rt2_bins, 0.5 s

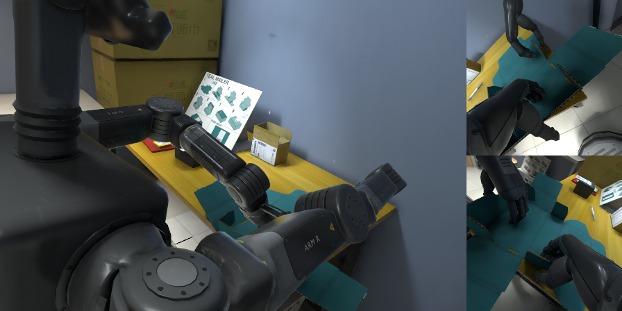R 614 -168 26, -27 -10 -96, -4 99 -10, 29, tips 15 25 124, 21 69 125, 4 69 125, -12 70 122, -28 72 109. L 443 -85 24, -20 2 -98, -97 13 20, 74, tips 15 5 125, 21 -85 125, 4 -83 125, -12 -85 122, -27 -84 109. Base. Camera -44 -362 549, 70 57 -43, 67 -74 10

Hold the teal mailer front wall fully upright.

0 128 128 128 128 128 128 177 128 128 128 128 128 128 128 128 128 128 128 128 128 128 128 133 127 127 128 128 128 113 129 116 129 128 133 128 128 129 128 128 131 128 128 130 128 128 128 128
